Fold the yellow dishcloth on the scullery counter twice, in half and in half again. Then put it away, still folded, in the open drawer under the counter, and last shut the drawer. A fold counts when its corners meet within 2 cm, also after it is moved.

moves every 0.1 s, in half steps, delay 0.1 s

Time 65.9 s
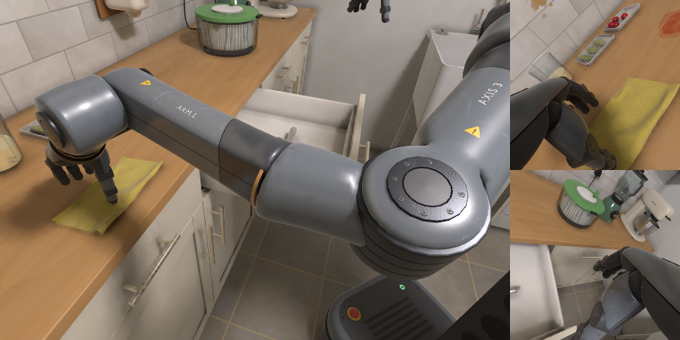C540 R576545467500600500455500589096t517487622i529606624m506607625r482607621e673513468 L434592345498600504574504433076t517499624i528407625m506407625r483407621e533546292

L508502510498538501500
L506502509498536501500
L506502509496536500500
L506502510496538500500
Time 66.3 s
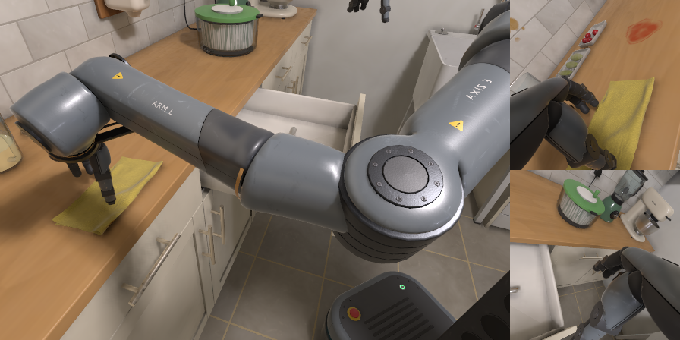C540 R576545467500600500455500589096t517487622i529606624m506607625r482607621e673513468 L435593347499600503555503417076t517499624i528407625m506407625r483407621e530546295

L508500510497538499500e479490523
L506500509498536501500e479488523
L505500507498528501500
L504500505497520499500
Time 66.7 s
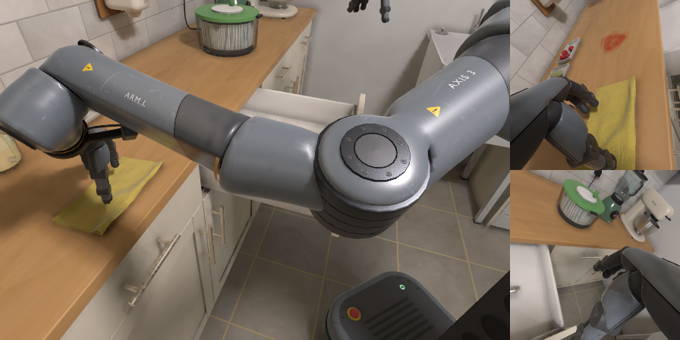C540 R576545467500600500455500589096t517487622i529606624m506607625r482607621e673513468 L436593349500600501530501404076t517499624i528407625m506407625r483407621e525544300

L503500503
L501500502500504500500
hold
hold
